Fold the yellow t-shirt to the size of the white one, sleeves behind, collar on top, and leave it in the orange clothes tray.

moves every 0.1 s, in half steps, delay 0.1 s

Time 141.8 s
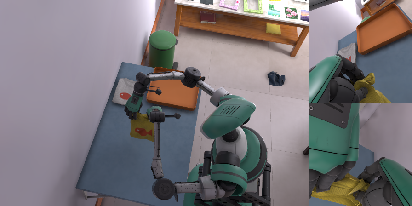C554 R486868497500600500455500411005t516540623i521560626m504559626r487554622l472555609e563851554 L516867490500600500506500400007t515462623i522439625m504440625r487443622l473442609e522850388

hold
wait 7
B499498500
B497493500
L504498502 B495485500
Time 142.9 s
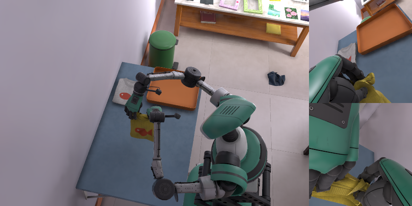C554 R486868497500600500455500411005t516540623i521560626m504559626r487553622l472555609e563851554 L516867490500600500506500400007t515462623i522439625m504440625r487443622l473442609e522850388

L505498504 B492476500
B489467500
B486460500
B485455499
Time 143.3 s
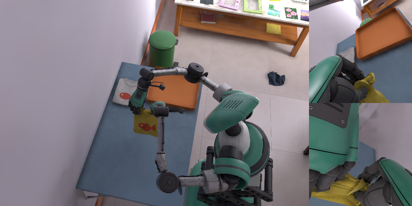C554 R492868507500600500455501411005t516540623i521560626m504559626r487553622l472555609e568851562 L522867500500600500506500400007t515462623i522439625m504440625r487443622l473442609e527850396

B483451499
B482448499
B481445500
B481444500
